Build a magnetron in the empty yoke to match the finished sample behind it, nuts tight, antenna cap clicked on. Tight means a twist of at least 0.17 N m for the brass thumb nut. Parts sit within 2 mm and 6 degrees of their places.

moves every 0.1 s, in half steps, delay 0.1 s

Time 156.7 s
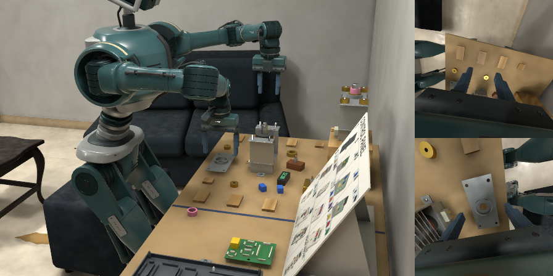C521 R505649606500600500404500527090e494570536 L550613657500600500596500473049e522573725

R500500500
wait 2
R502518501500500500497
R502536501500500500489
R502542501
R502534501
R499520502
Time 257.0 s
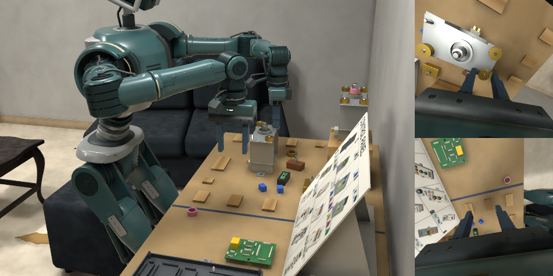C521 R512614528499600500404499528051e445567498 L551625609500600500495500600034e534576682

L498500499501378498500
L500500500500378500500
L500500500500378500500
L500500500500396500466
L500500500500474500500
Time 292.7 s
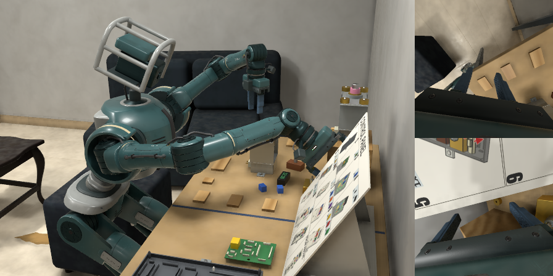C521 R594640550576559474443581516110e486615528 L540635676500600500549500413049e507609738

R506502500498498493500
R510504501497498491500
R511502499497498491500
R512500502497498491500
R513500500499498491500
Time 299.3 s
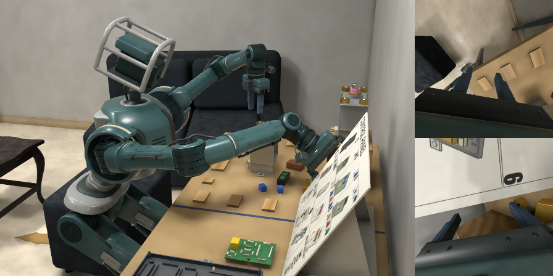C521 R594643550576560474442580513110e487617529 L540635676500600500549500413049e507609738

R497492497502502501496
R490482497503506503484
R476468503506508500500
R459462510511510497482
R444458512516512495500
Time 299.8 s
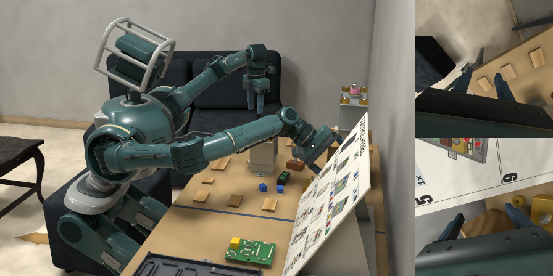C521 R589638551575561473442579520085e485614527 L540635676500600500549500413049e507609738

R436458516518514495487
R438460516525520493500
R445466516538528491486
R457476512559546487500
R468488509576562484486
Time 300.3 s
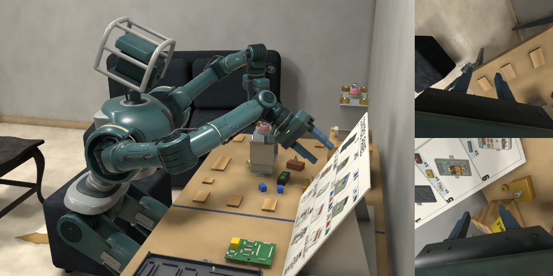C521 R574628555574563475459571557059e479611521 L540635676500600500549500413049e507609738

R479500506578566485500
R489504503569562486487
R493506502560556489500
R493508502554550490500e507506504
R496514501549546492500
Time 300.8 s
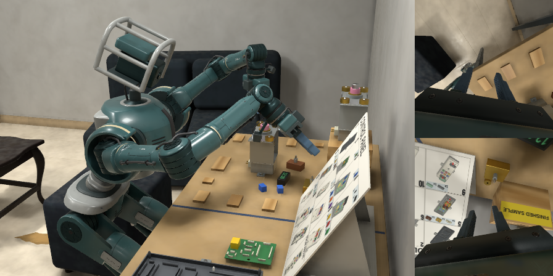C521 R571628556569569476505528596038e480614521 L540635676500600500549500413049e507609738

R501518498542542494500
R509528497530530497500
R518538495518518497500
R523546493
R526548491
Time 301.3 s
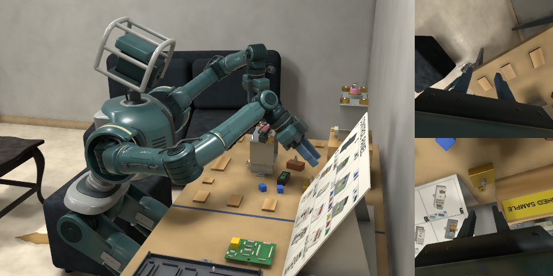C521 R574637555565572477533500594038e483620522 L540635676500600500549500413049e507609738

R526546491500500500500
R526546491
R523542493
R519534493
R511518497
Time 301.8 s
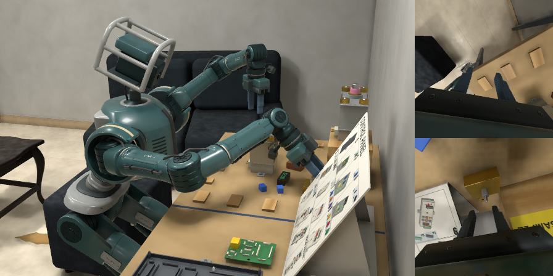C521 R580648553565572478533499594038e485625523 L540635676500600500549500413049e507609738

R503508499
hold
R500500500
hold
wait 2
R507510498500500500497
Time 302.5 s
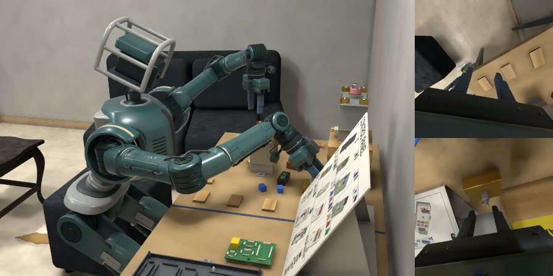C521 R580649553565572477533499594038e485626523 L540635676500600500549500413049e507609738

R516522497
R516530497
R511528499
R507522498
R504518499
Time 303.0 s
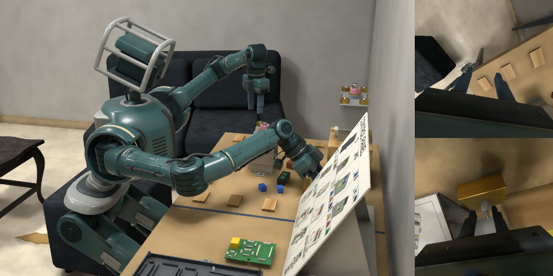C521 R583655552565572478533500594035e486628524 L540635676500600500549500413049e507609738

hold
R500504500
R500500500
R500500500500500500466
hold
R500500500
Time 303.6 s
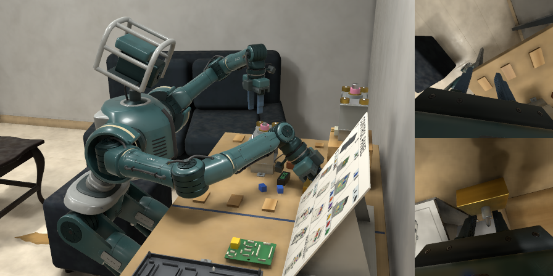C521 R584657552565572477533500594027e486629524 L540635676500600500549500413049e507609738

hold
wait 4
R500498500 L500498500
R500492500e498486499 L500492500e500490500
R500480500e498476499 L500480500e500480500
R500470500e498468499 L500470500e500470500
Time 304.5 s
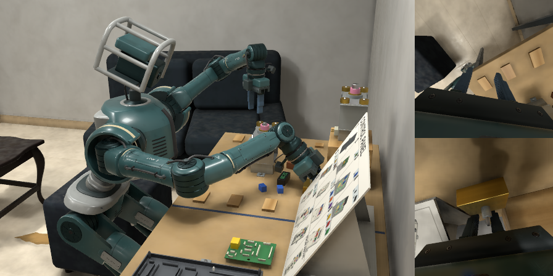C521 R584656552565573477533500594024e486628524 L540635676500600500549500413049e507609738

R500464500e500464500 L500464500e500464500
R500454500e500458500 L500454500e501458498
R500448500e500456500 L500450500e501456498
R500450500e500456500 L500452500e501456498
R500456500e500456500 L500456500e500458500
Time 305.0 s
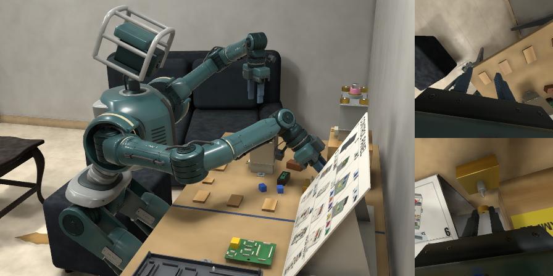C521 R584646552565572478533499594024e486618524 L540624676500600500549500413049e507599737

R500460500e500458500 L500458500e500458500
R500458500e500458500 L500458500e500458500
R500460500e500460500 L500460500e500458500
R500458500e500458500 L500460500e500458500
R500458500e500458500 L500458500e500458500
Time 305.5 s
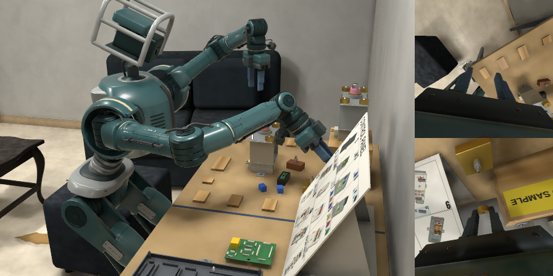C521 R584633552565573477533500594024e486605524 L540611676500600500549500413049e507585737

R500458500e500458500 L500458500e500458500
R500458500e500458500 L500456500e500458500
R500460500e500458500 L500460500e500460500
R500460500e500460500 L500462500e500462500
R500462500e500462500 L500464500e500462500
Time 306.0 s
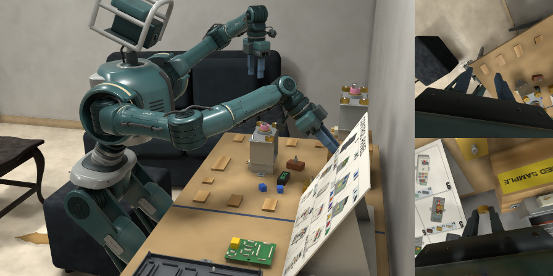C521 R584623552565573478533500594024e486596524 L540601676500600500549500413049e507576737

R500460500e500462500 L500460500e500460500
R500460500e500460500 L500458500e500460500
R500462500e500462500 L500462500e500462500
R500462500e500462500 L500464500e500462500
R500462500e500462500 L500464500e499462502
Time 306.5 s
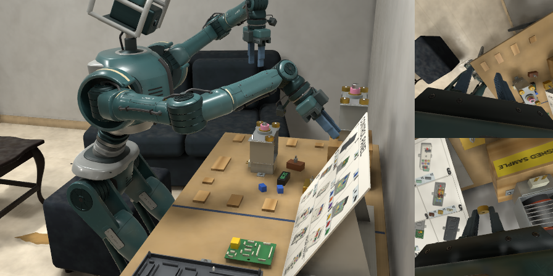C521 R584611552565572478533500594024e486583524 L540590676500600500549500413049e507564737

R500460500e500460500 L500460500e500460500
R500460500e500460500 L500458500e500460500
R500460500e500460500 L500460500e500460500
R500462500e498462499 L500464500e499462502
R500470500e499464497 L500470500e499464502
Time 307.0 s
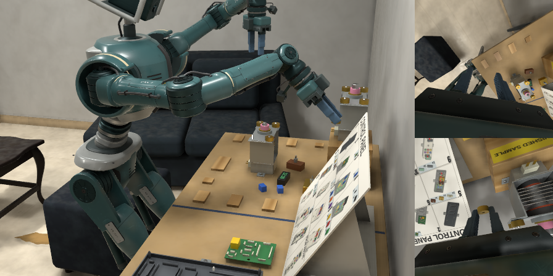C521 R584601552565572477533500594024e486573524 L540579676500600500549500413049e507553737

R500480500e499472497 L500480500e499472504
R500490500 L500490500
hold
hold
hold
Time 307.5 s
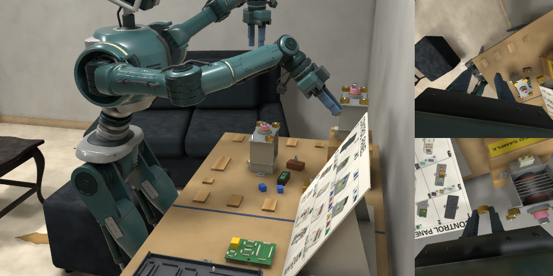C521 R584597552565572477533500594024e486569524 L540576676500600500549500413049e507550738

hold
R497498501
R487504508499494502500
R474508517500486506500
R454518527501474511500
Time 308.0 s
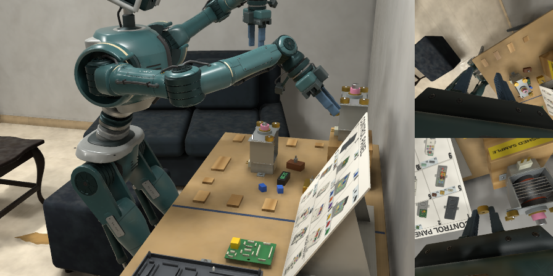C521 R582598553565573479530500595024e485569523 L540575676500600500549500413049e507550738

R436524538502462513500
R417532551502448513500
R401534561500438513500
R391538566502434507500
R389538568504432501500e433520452
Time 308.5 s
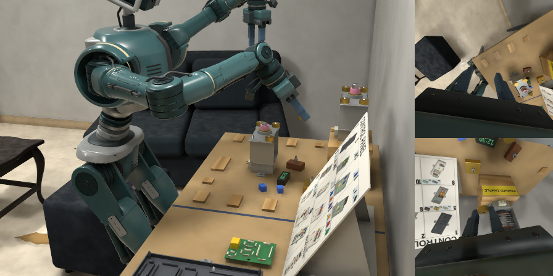C521 R558606568559580511481500598024e472574511 L540575676500600500549500413049e507550738

R391538566506432495500
R396536564507436492500
R412534554508446488500
R430532543508458488500
R456534528505474491500
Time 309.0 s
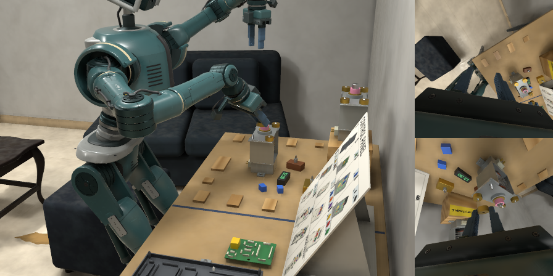C521 R533616583551574544435499576024e456581502 L540575676500600500549500413049e507550738

R477532514504486495500
R492520506
hold
hold
hold
hold
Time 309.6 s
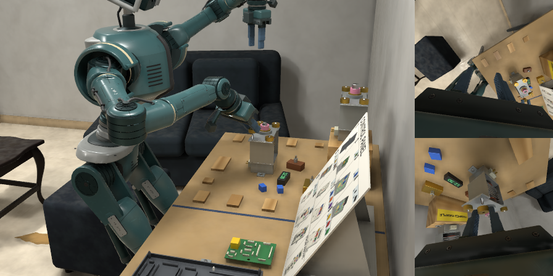C521 R530620585550572549430500572024e454584501 L540575676500600500549500413049e507550738

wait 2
R499500502
R499502504
R501506504
R501508503
R500508500
R498510499
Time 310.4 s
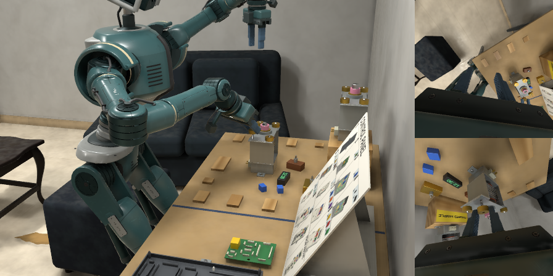C521 R530621585550572549430500572024e454584502 L540575676500600500549500413049e507550738

R501510498
R501510498
R500512500
R500510500
R500510500
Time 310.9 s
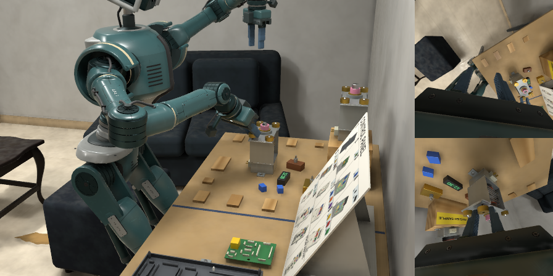C521 R530624585550572549430500572024e454586502 L540575676500600500549500413049e507550738

R500510500
R500500500
hold
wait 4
R500500500498500499514
hold
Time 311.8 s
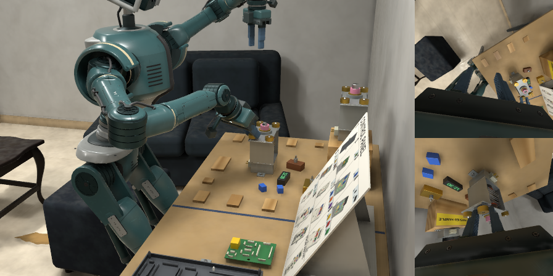C521 R530625585550572549430500572024e454586502 L540575676500600500549500413049e507550738

hold
hold
hold
hold
R500500500499500502500
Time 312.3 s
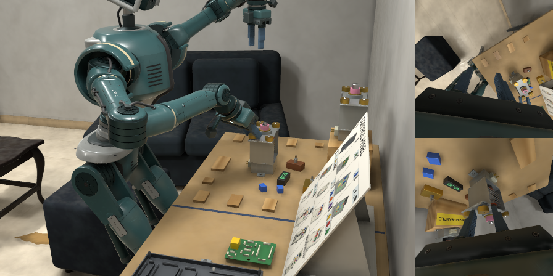C521 R530625585550572548430500572038e454586502 L540575676500600500549500413049e507550738

R500500500494500506500
R500502500488500513500
R498504499478500523500
R499506497472500529500
R498504499469500532500
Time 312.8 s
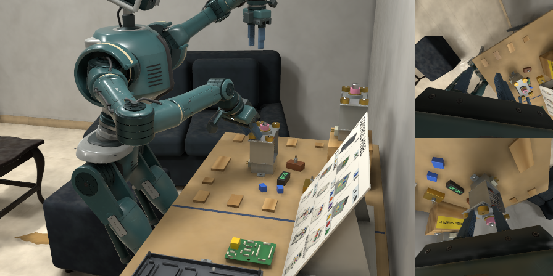C521 R530625585541583539430500572038e463583506 L540575676500600500549500413049e507550738

R496504499469500532500
R497502497469500532500
R499502497469500532500
R499502497472500529500
R497502497475500526500
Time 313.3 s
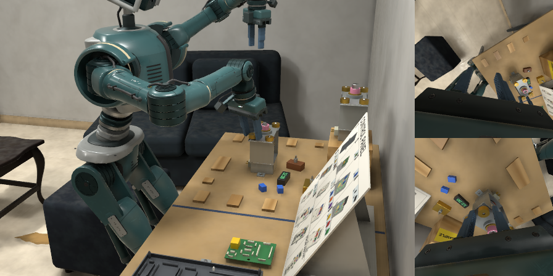C521 R530626584513598513430500572038e480576517 L540575676500600500549500413049e507550738

R497500497479500519500
R498498499486500512500
R500498500494500506500
hold
hold
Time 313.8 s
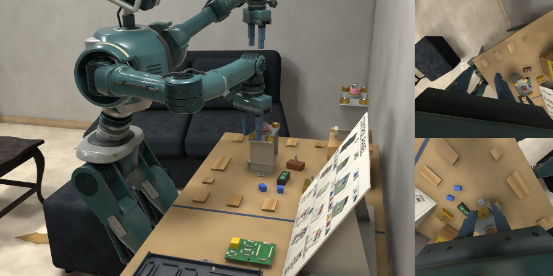C521 R529626584500600500430500572038e485573523 L540575676500600500549500413049e507550738

hold
hold
R500502500500458500495
R500502500500414500500
R500500500498394499500e500498500
R500500500498392499500
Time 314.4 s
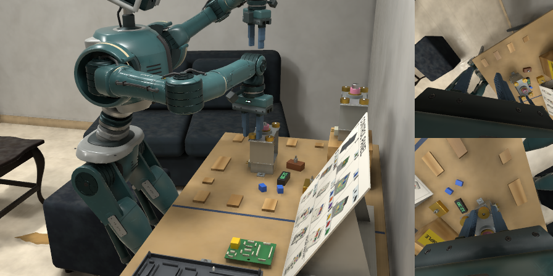C521 R529626583500600501412500548033e485574523 L540575676500600500549500413049e507550738

R500500500500392500500
R500500500500394500500
R500500500500394500500
R500500500500392500500
R500500500500392500500
